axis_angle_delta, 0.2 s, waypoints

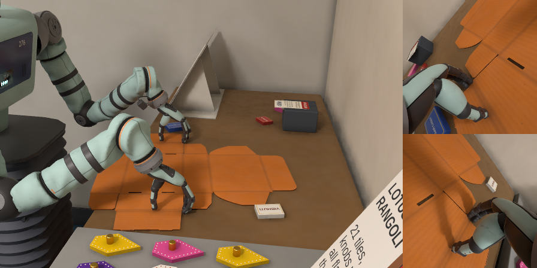R 556 -188 15, -8 -2 -100, 98 17 -8, 55, tips 12 6 105, 17 74 105, 3 73 105. L 487 202 15, -8 -1 -100, -98 -18 9, 54, tips 13 -6 105, 18 -74 106, 4 -73 105. Base. Camera 735 -1051 556, -12 92 -38, 99 13 2

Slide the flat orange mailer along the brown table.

right position: -4.4 -0.6 -0.4; rotation: 0.00 0.40 -0.91 3.8; gripper: 5.1; thumb: 0.0 0.0 0.0; index: 0.1 -0.5 0.0; middle: 0.0 -0.4 0.1
left position: -2.0 -0.2 -0.5; rotation: 0.00 0.36 -0.93 4.3; gripper: 5.1; thumb: 0.0 0.0 0.0; index: 0.0 0.3 0.0; middle: -0.1 0.4 0.0
base: 0.0 0.0 0.0
